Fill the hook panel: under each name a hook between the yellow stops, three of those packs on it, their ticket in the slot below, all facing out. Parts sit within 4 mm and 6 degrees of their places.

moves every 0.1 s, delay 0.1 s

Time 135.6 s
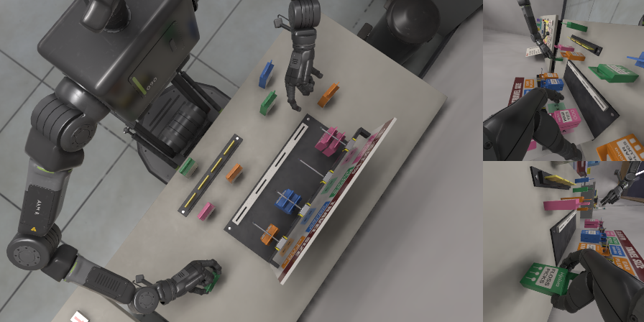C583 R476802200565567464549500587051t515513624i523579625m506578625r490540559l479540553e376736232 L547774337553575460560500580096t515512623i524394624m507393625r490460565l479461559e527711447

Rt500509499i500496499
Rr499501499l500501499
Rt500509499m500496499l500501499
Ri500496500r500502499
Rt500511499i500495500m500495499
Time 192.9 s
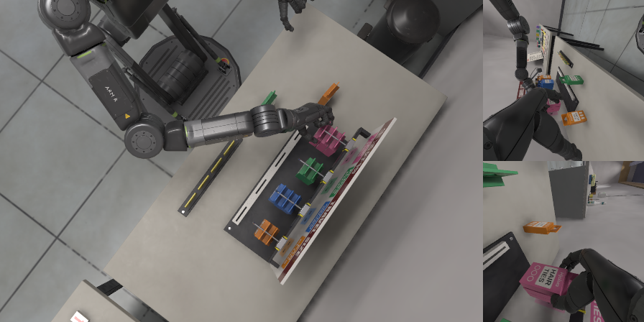C583 R557779309561565456559500581052t516512624i524579625m506579626r490543556l478542551e438740298 L543774398552575460560500580096t515512623i524394624m507393625r490460565l479461559e524711507

Rt500499500i500502500m500502500
Rt500499500
Rt500498500i500502500m500502500
Rt500497500i500504500m500504500r500499502l500500501
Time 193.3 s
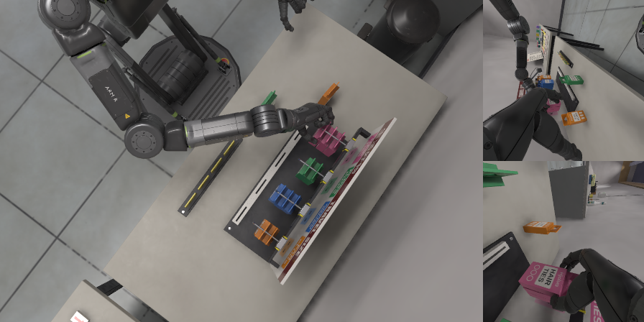C583 R557779309561565456559500581056t516510624i524581625m506581626r490541556l478541552e438740298 L543774398552575460560500580096t515512623i524394624m507393625r490460565l479461559e524711507

Rr500499506l501497503
Rl501498504
R497498501i500502500m500502500l501499502
R489489507t499496500i500505500m500505500r500500502l501500502
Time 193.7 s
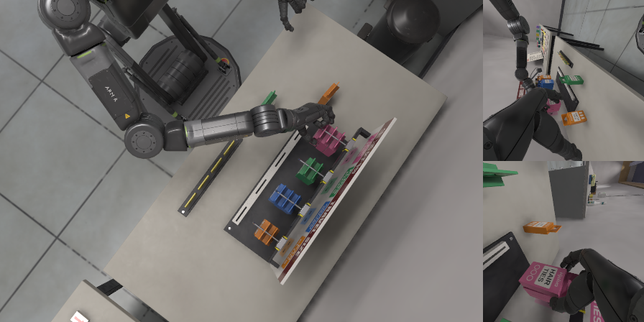C583 R557779309561565456559500581062t516508624i524585625m506585626r490540562l478539555e439740298 L543774398552575460560500580096t515512623i524394624m507393625r490460565l479461559e524711507

R478482514i500504500r500500502
R467486524r500500502l500500502
R459497531500501500500t500499500r500500502l500500502
R455507536r500500502
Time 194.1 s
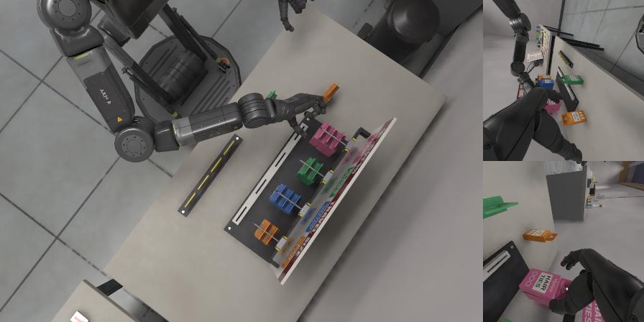C583 R547774316561565456559500581070t515504624i524589625m506589626r490540564l479539557e432742296 L543774398552575460560500580096t515512623i524394624m507393625r490460565l479461559e524711507

R455512537r500500502l500500502
R455515537501501501500
R456516536
R456515535500501501500
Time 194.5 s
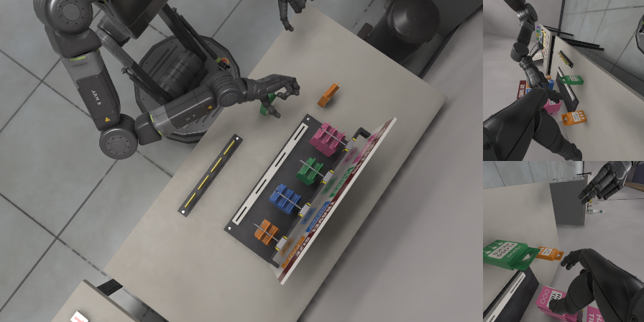C583 R529779332560566455560500580070t515504624i524589625m506590626r490540566l478539559e419752300 L543774398552575460560500580096t515512623i524394624m507393625r490460565l479461559e524711507

R457515534500501501500l501500500
R466511527
R478508518
R490504508
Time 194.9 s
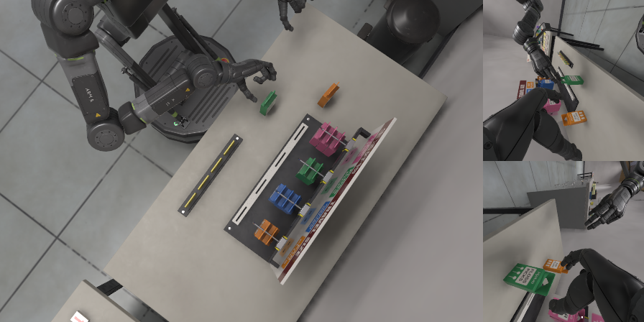C583 R514785344559567455561500579070t515504624i524589625m506590626r490540566l479539559e407760306 L543774398552575460560500580096t515512623i524394624m507393625r490460565l479461559e524711507

hold
hold
hold
R499499499
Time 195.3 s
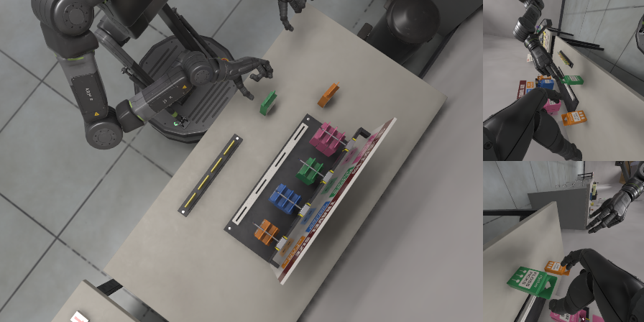C583 R513786346559567455561500579070t515504624i524589625m506590626r490540566l479539559e405761308 L543774398552575460560500580096t515512623i524394624m507393625r490460565l479461559e524711507

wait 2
R505513494500499500500
R511525488500498500500
R514532485
R515531487t500503500i500497500m500497500
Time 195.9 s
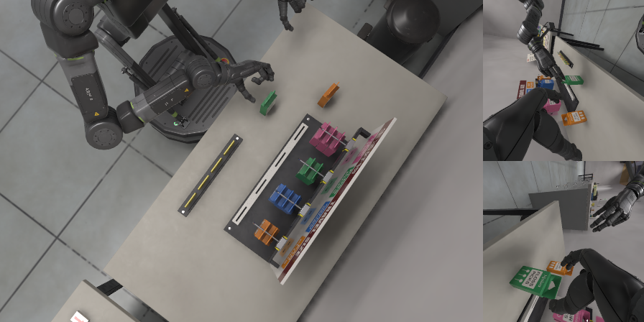C583 R515791344560567455560500580070t515504624i524589625m506590626r490540566l479539559e405761307 L543774398552575460560500580096t515512623i524394624m507393625r490460565l479461559e524711507

R512526490t500508500i500492500m500492500
R508517493t500502500i500499500m500499500
R504508496t500507500i500497500m500497499r500500499l500500499
Rt500503500i500496500m500496500r500499500l500500501
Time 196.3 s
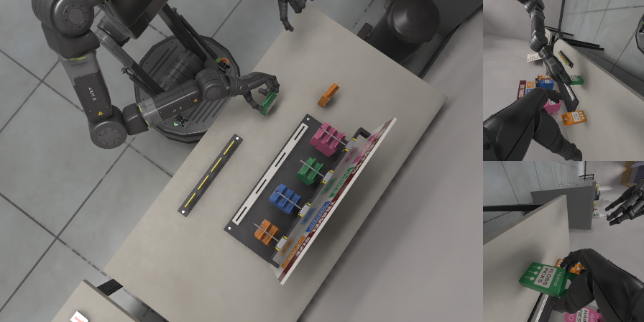C583 R520801339560567456559500581060t515509624i524584625m506584626r490540566l479539559e407761309 L543774398552575460560500580096t515512623i524394624m507393625r490460565l479461559e524711507

Rt500504500i500495500m500495500r500499500
Rt500504500i500495500m500495500r500500501l500500501
Rt500503500i500499500m500499500r500501500
Rt500509499i499497499m500497499r500501498l500500498
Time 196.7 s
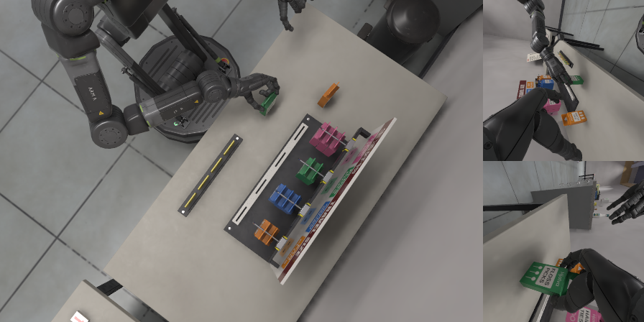C583 R520802339560567456559500581054t515512625i524581625m506581625r490540566l479539560e408762309 L543774398552575460560500580096t515512623i524394624m507393625r490460565l479461559e524711507

Rt501514499i499494500m500495499r500500497l501500497
Rr500500497
Rt501515498i500491499m500492498r500500497l501501497
Rr500500497
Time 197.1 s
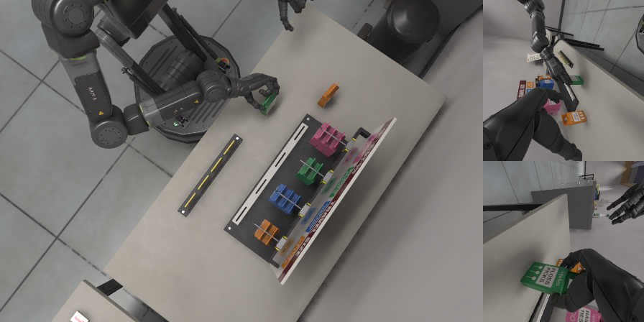C583 R520802339560567456559500581051t515515625i523581626m506581625r490540563l479539557e408762309 L543774398552575460560500580096t515512623i524394624m507393625r490460565l479461559e524711507

Rm500492499r500500497l500500498
R500499499t501513498i499493499m500493499r500500497l500500498
Rm499494499l500500498
Rt500512499i499494500m499495499r500501497l500501498
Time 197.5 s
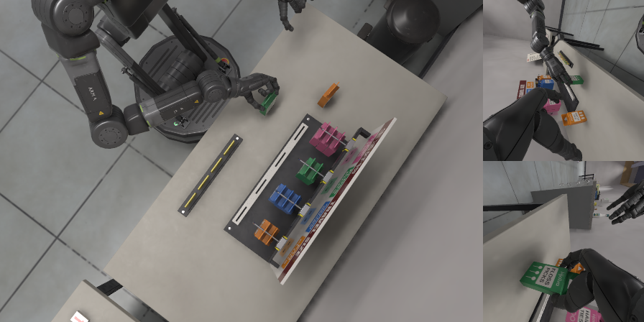C583 R520802339560567456559500581050t515514624i524579625m507580625r490540560l479540554e408762309 L543774398552575460560500580096t515512623i524394624m507393625r490460565l479461559e524711507

Rt500511499l500501498
Ri500494500r500501498l500501498
R499495498t501514498i500493499m500494499r500501498
R500484497t501515498i500492499m500493499l500501499
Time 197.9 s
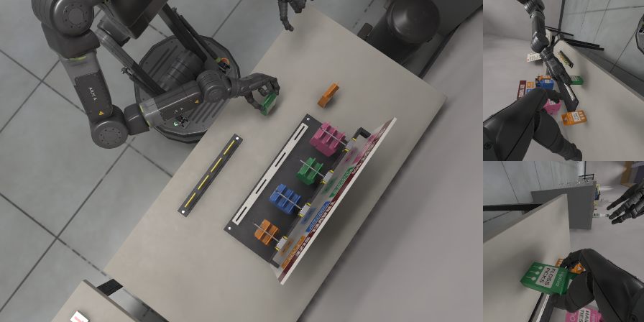C583 R520802339560567456559500581051t515514624i524580626m506580625r490541557l478541552e408761309 L543774398552575460560500580096t515512623i524394624m507393625r490460565l479461559e524711507

R502476489r499501499
R506474475r499502499
R508476461
R510477454
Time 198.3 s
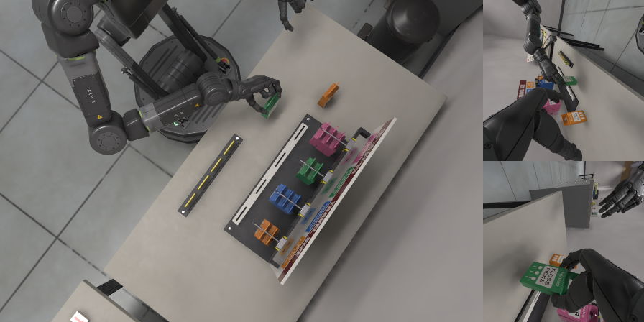C583 R522793333560567456559500581050t515514624i524579625m506579625r490543556l478542551e409757304 L543774398552575460560500580096t515512623i524394624m507393625r490460565l479461559e524711507

R510479453
R510479453
R510479453
R510478453
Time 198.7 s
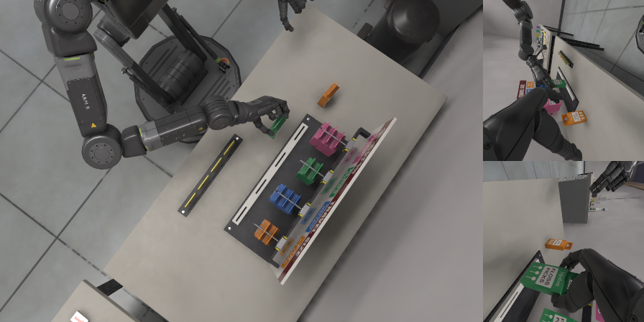C583 R526784314560567456559500581050t515514624i524579625m506579625r490543556l478542551e411745292 L543774398552575460560500580096t515512623i524394624m507393625r490460565l479461559e524711507

R511480454
R513483457
R514489464
R514495476
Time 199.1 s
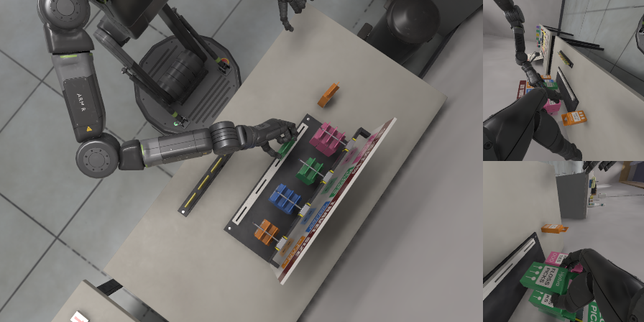C583 R531777295560567456559500581050t515514624i524579625m506579625r490543556l478542551e413732285 L543774398552575460560500580096t515512623i524394624m507393625r490460565l479461559e524711507

R510500488
hold
hold
hold
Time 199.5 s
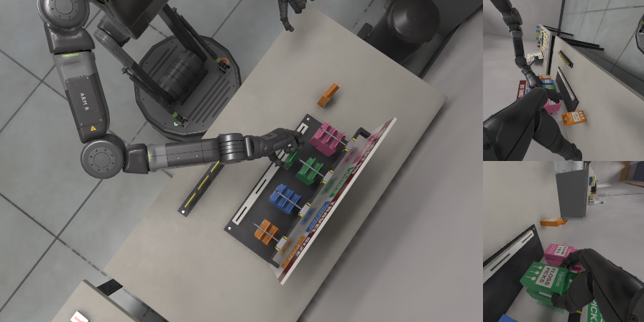C583 R535777291560567456559500581050t515514624i524579625m506579625r490543556l478542551e418728284 L543774398552575460560500580096t515512623i524394624m507393625r490460565l479461559e524711507

R499499500
hold
R501499499
R506500495
R512501490500499499500
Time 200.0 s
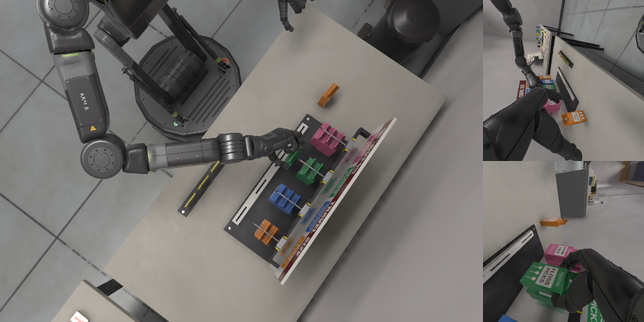C583 R535777291560567456559500581050t515514624i524579625m506579625r490543556l478542551e418728284 L543774398552575460560500580096t515512623i524394624m507393625r490460565l479461559e524711507

R514503489
R512505491
R507503495
hold
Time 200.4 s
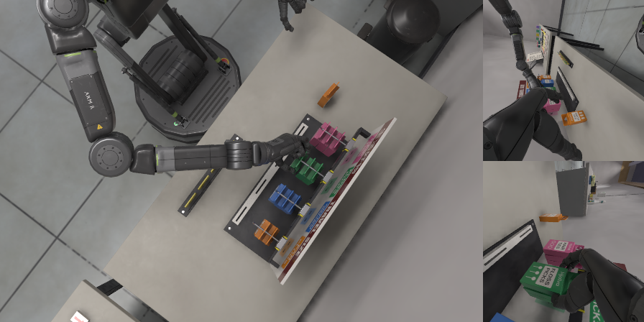C583 R540779287561566456558500581050t515514624i524579625m506579625r490543556l478542551e423728285 L543774398552575460560500580096t515512623i524394624m507393625r490460565l479461559e524711507

hold
R498499500
hold
hold
hold
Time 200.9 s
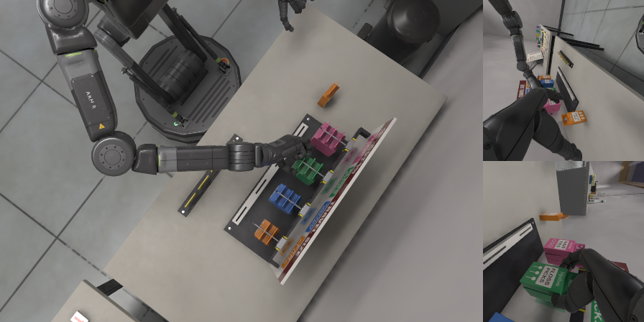C583 R541779286561566456559500581050t515514624i524579625m506579625r490543556l478542551e424728285 L543774398552575460560500580096t515512623i524394624m507393625r490460565l479461559e524711507

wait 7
Rt500509499i499496499m500496499
Rt500501500i500499500m500499500
Rt500499500i500501500m500501500
Rt500499500i500502500m500502500
Rt500499500i500502500m500502500
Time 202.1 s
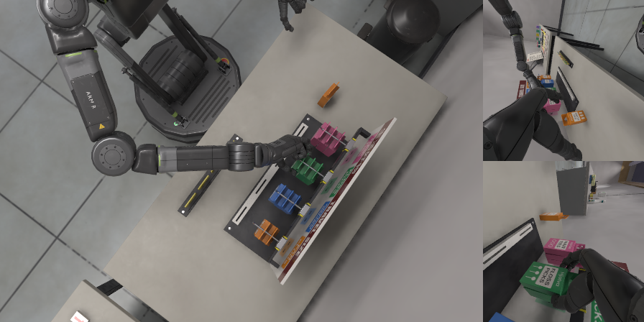C583 R541779286561566456559500581054t515512624i524581625m506581625r490543556l478542551e424728285 L543774398552575460560500580096t515512623i524394624m507393625r490460565l479461559e524711507

Rt500499500
Rt500496500i500504500m500504500r500499501l500500501
Ri500503500r500498504l501498503
Rr500499503l501497504
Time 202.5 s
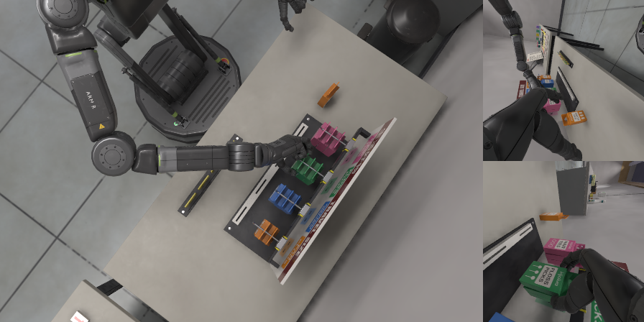C583 R541779286561566456559500581059t515510624i524584625m506584625r490543556l478542552e424728285 L543774398552575460560500580096t515512623i524394624m507393625r490460565l479461559e524711507

Rt500499500r500498506l500499504
R495495503t500496500i500504500m500504500r500500504l500500502
R487487509r500500504l500500502
R486483520r500500502
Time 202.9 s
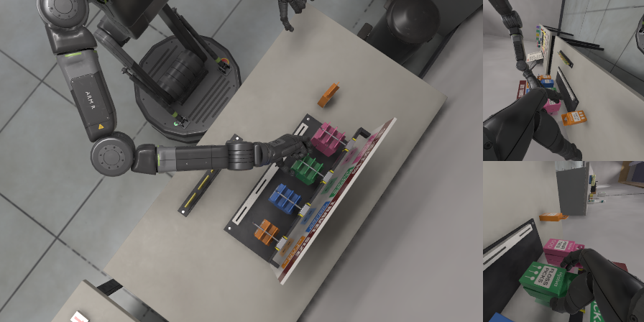C583 R540778287561566456559500581066t515506625i524587625m506587625r490541562l478540556e423728285 L543774398552575460560500580096t515512623i524394624m507393625r490460565l479461559e524711507

R494490534r500500502l500500502
R506500546500501500500r500500502
R515508549r500500502l501500502
R520512550500502500500
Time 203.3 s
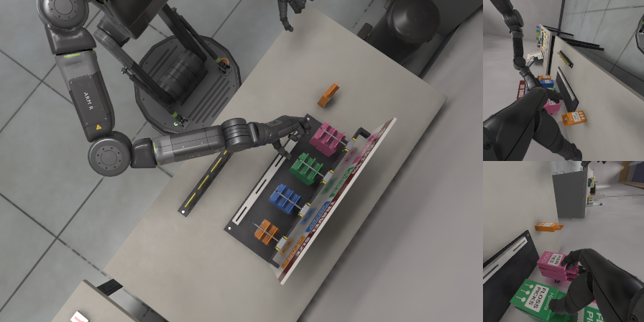C583 R539775302561566456559500581069t515504624i524589625m506589625r490541565l478540558e421730285 L543774398552575460560500580096t515512623i524394624m507393625r490460565l479461559e524711507

R521514548500502500500r500499501
R522513549500502500500l500499501
R522510549500503500500
R523507549500503500500
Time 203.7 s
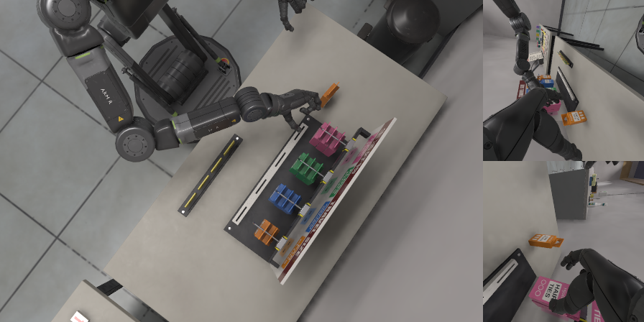C583 R548781322559567454561500579070t515504624i524589625m506589625r490540566l478539559e432742296 L543774398552575460560500580096t515512623i524394624m507393625r490460565l479461559e524711507

R523506548500503500500
R523505549500503500500
R520506548500503500500
R516506542500502500500
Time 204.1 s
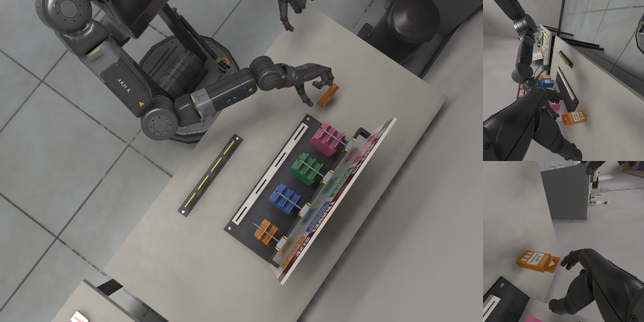C583 R558784342556567452565500576070t515504624i524589625m506589625r490540566l478539560e444750312 L543774398552575460560500580096t515512623i524394624m507393625r490460565l479461559e524711507

R511504530500502500500
R506501517
R502500507
hold
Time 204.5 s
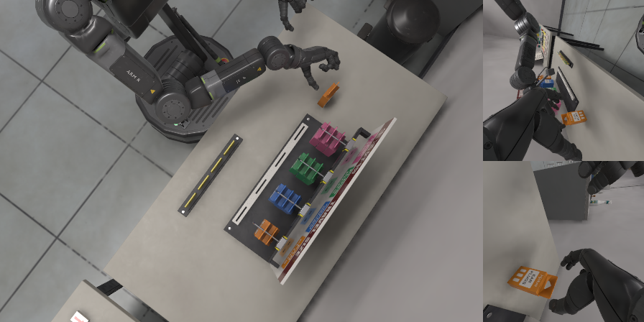C583 R563786353555567450567500574070t515504624i524589625m506589625r490540566l478539560e451753323 L543774398552575460560500580096t515512623i524394624m507393625r490460565l479461559e524712507

hold
hold
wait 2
R503511493500499499500
R508524487500498499500
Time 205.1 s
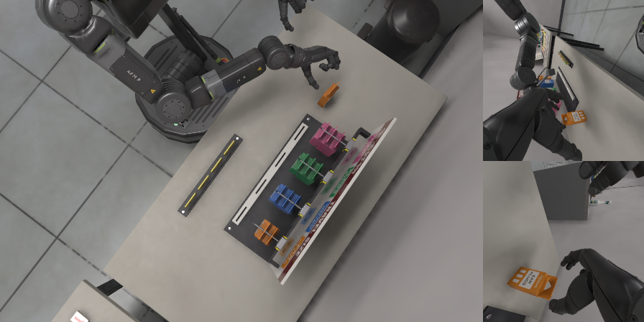C583 R563786353555567450567500574070t515504624i524589625m506589625r490540566l478539560e452753324 L543774398552575460560500580096t515512623i524394624m507393625r490460565l479461559e524711507

R512533485500498500500
R514531487t500503500i500497500m500497500
R511524490t500508500i500495500m500492500
R507516493t500511500i500495500m500490500
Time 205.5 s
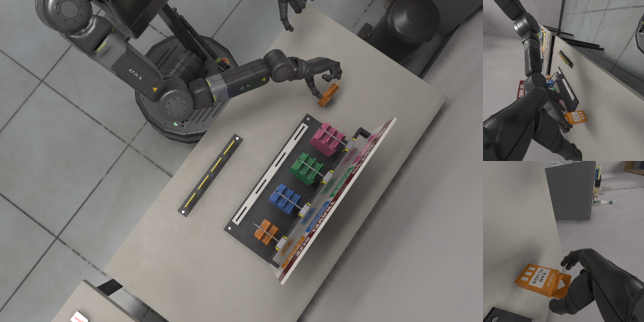C583 R568798348556567451565500576069t515505624i524588625m506589625r490540566l478539560e454752326 L543774398552575460560500580096t515512623i524394624m507393625r490460565l479461559e524711507

R503507496t500504500i500495500m500495500
Rt500503500i500495500m500496500
Rt500499500i500499500m500499500
Rt500505499i499498500m500497499r500500499l501500499
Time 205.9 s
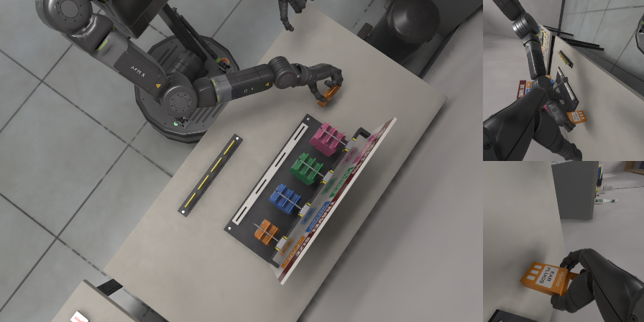C583 R570802346556567452565500576055t515512625i524582625m506581625r490540566l478539560e455752327 L543774398552575460560500580096t515512623i524394624m507393625r490460565l479461559e524711507

Rt501511499i499496500m500495499r500500497l501500497
Rt501515499i499494500m500493499
Rt501513499r500500497l501501497
Rt501514498i500492499m500491498r500500497l501501497
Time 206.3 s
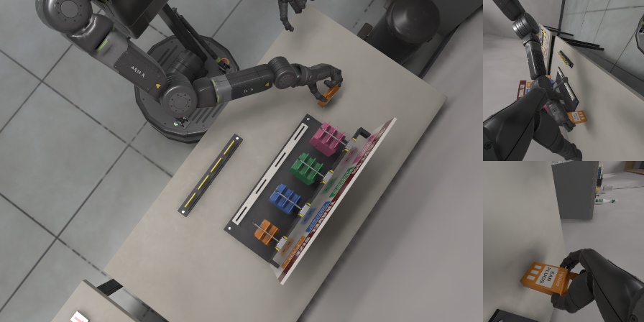C583 R570802346556567451565500576051t515514624i523581625m506580625r490540564l479539557e455752327 L543774398552575460560500580096t515512623i524394624m507393625r490460565l479461559e524711507

R498496499
R496485496r500500497l500500498
R491476489t500515498r500500497l500500498
R481477474
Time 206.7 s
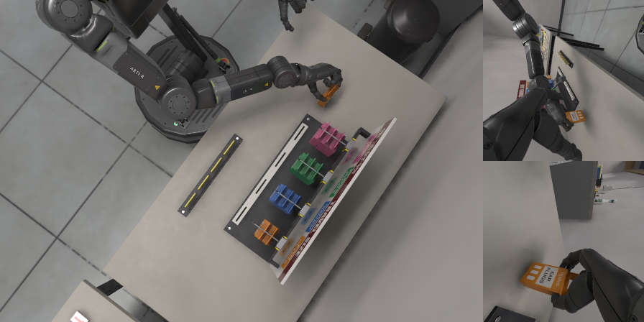C583 R569799345556567452565500576050t515514624i524579625m507579625r490540560l479540554e455752326 L543774398552575460560500580096t515512623i524394624m507393625r490460565l479461559e524711507

R470484460500499500500r500501497l500501498
R465488452
R465489453500499500500
R465489453500499500500
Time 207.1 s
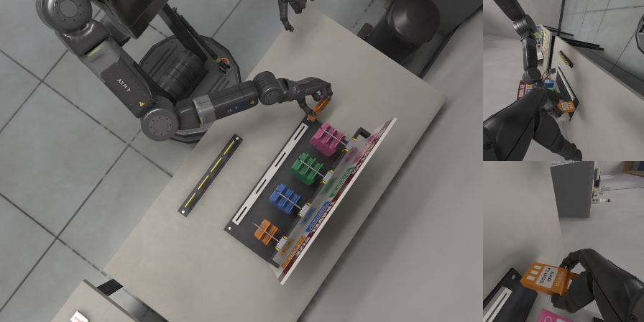C583 R557792329557567452564500577050t515514624i524579625m507579625r490541557l479541552e444750311 L543774398552575460560500580096t515512623i524394624m507393625r490460565l479461559e524712507

R465490454t501515498r500501499l500501499
R465489453500499500500
R465490453
R465489452500499500500m499492499r499502499
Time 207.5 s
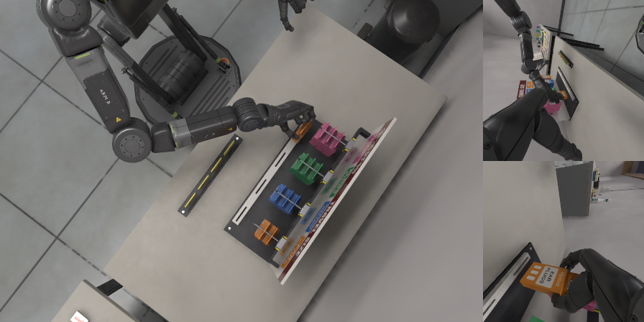C583 R543788311558567453563500578050t515514624i524579625m507579625r490541556l478542551e429743296 L543774398552575460560500580096t515512623i524394624m507393625r490460565l479461559e524711507

R465490453501498500500
R466490453
R467490454500499501500
R469491460500499501500
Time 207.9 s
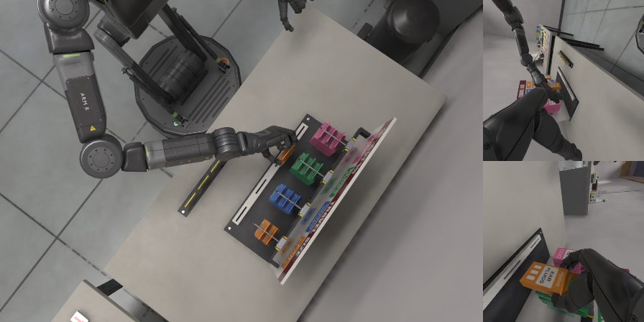C583 R529784291559567454562500579050t515514624i524579625m506579625r490543556l478542551e416730284 L543774398552575460560500580096t515512623i524394624m507393625r490460565l479461559e524711507

R472491463e478473489
R472493462e473491496
R469491458500499500500e467504501
R466490455e466508503
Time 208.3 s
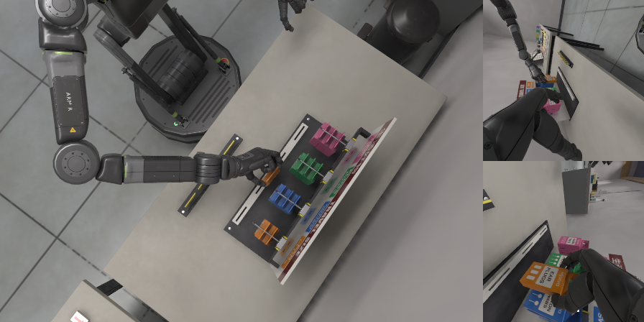C583 R518781275559567454561500579050t515514624i524579625m506579625r490543556l478542551e406719279 L543774398552575460560500580096t515512623i524394624m507393625r490460565l479461559e524711507

R465489454500498500500e469506504
R466490453e477503503
R470491453e485500502
R480494460500499500500
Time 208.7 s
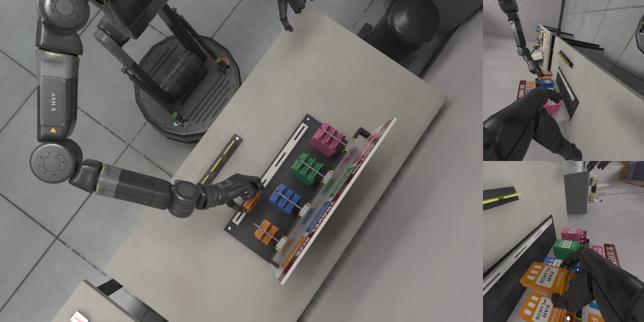C583 R504777256559567456560500580050t515514624i524579625m506579625r490543556l478542551e393721280 L543774398552575460560500580096t515512623i524394624m507393625r490460565l479461559e524711507

R497499473
R506501486
R506501495
R502499499
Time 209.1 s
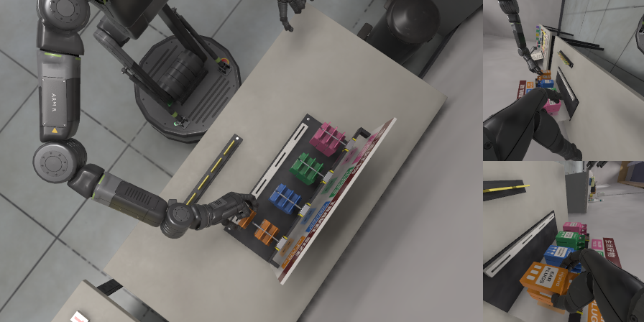C583 R502777246560567457559500581050t515514624i524579625m506579625r490543556l478542551e395723281 L543774398552575460560500580096t515512623i524394624m507393625r490460565l479461559e524711507

hold
hold
hold
hold
R507500495499499499500
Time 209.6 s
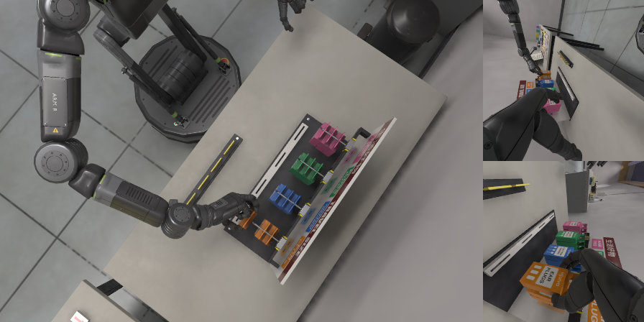C583 R502777246560567456559500581050t515514624i524579625m506579625r490543556l478542551e395723281 L543774398552575460560500580096t515512623i524394624m507393625r490460565l479461559e524711507

R513501491498498498500
R516504490
R513506492
R507504495
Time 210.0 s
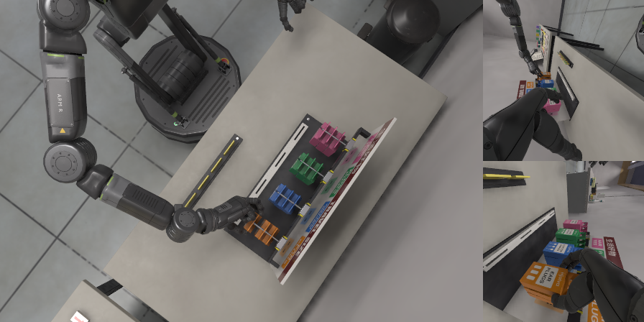C583 R506778243562565456557500582050t515514624i524579625m506579625r490543556l478542551e401725281 L543774398552575460560500580096t515512623i524394624m507393625r490460565l479461559e524711507

hold
R499499500
hold
hold
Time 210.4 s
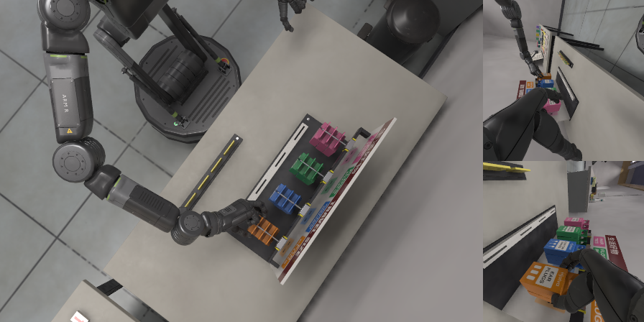C583 R508779242562565456557500582050t515514624i524579625m506579625r490543556l478542551e404726282 L543774398552575460560500580096t515512623i524394624m507393625r490460565l479461559e524711507

hold
hold
R500498501
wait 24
Rt500510499i499495500m500494499
Rt500503500i500499500m500498500
